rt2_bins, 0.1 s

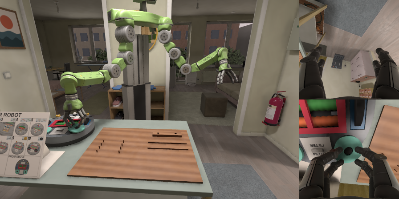R 252 -630 112, 5 -3 -100, 50 87 0, 28, tips 19 -23 147, 18 22 146, -18 22 147, -18 -22 147. L 550 455 264, 41 -14 -90, 32 95 0, 126, tips 18 74 147, 18 -74 147, -18 -74 147, -18 74 147. Base. Camera 1123 -725 506, -77 55 -31, 59 81 -1

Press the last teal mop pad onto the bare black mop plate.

0 129 128 128 127 125 128 197 128 128 128 128 128 128 128 128 128 128 128 128 128 128 128 128 128 128 0 128 128 128 128 128 128 128 128 128 128 128 128 128 128 128
